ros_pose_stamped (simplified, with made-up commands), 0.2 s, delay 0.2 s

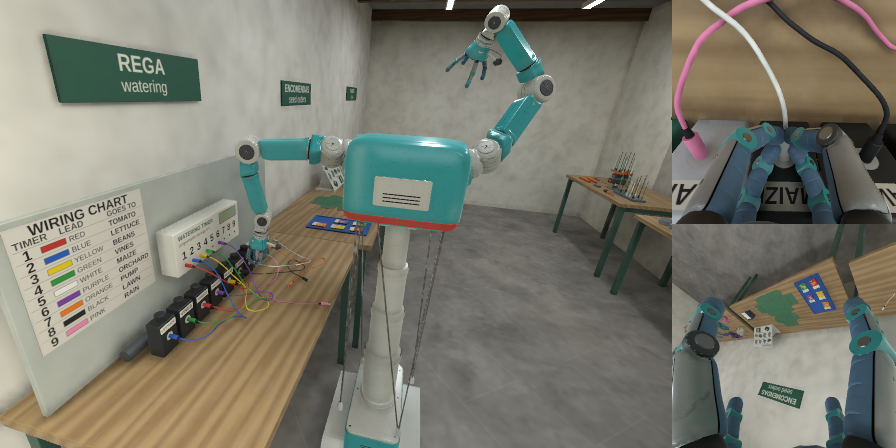R 286 -184 875, 57 28 -77, -26 95 15, 126, tips 0 -73 123, 72 0 123, 0 72 123, -72 0 123. L -34 598 67, 0 20 -98, -70 -70 -15, 8, tips 0 9 120, 7 0 122, 0 -13 124, -14 0 124. Base. Camera -1243 -17 777, 91 19 -36, 23 -97 5
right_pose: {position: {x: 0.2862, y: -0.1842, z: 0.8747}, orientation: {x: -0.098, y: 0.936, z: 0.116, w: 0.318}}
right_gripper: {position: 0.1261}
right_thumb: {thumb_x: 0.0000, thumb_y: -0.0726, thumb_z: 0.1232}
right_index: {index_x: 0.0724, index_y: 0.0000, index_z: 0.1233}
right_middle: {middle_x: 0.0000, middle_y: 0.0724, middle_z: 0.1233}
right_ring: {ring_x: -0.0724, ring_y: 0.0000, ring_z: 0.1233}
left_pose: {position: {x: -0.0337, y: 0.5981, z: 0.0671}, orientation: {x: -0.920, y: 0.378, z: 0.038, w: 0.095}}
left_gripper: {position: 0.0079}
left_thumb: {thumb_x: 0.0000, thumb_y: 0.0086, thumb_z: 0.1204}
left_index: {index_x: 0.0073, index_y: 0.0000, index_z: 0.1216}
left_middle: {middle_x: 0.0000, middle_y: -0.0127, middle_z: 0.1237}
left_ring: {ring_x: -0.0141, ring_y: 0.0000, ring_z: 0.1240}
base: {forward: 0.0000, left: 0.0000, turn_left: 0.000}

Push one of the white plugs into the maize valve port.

right_pose: {position: {x: 0.2863, y: -0.1841, z: 0.8747}, orientation: {x: -0.098, y: 0.936, z: 0.115, w: 0.318}}
left_pose: {position: {x: -0.0331, y: 0.5985, z: 0.0664}, orientation: {x: -0.920, y: 0.378, z: 0.038, w: 0.095}}
left_gripper: {position: 0.0553}
left_thumb: {thumb_x: 0.0000, thumb_y: 0.0321, thumb_z: 0.1235}
left_index: {index_x: 0.0327, index_y: 0.0000, index_z: 0.1230}
left_middle: {middle_x: 0.0000, middle_y: -0.0377, middle_z: 0.1229}
left_ring: {ring_x: -0.0333, ring_y: 0.0000, ring_z: 0.1231}
